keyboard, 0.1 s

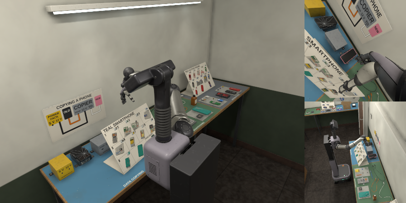R -190 579 1195, 31 93 -22, -76 38 54, 81, tips 12 -10 103, 17 87 105, 3 89 105, -10 89 102. Base. Camera 917, -2 44 90, 100 5 0

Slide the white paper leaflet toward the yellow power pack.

B -1 15 0.0
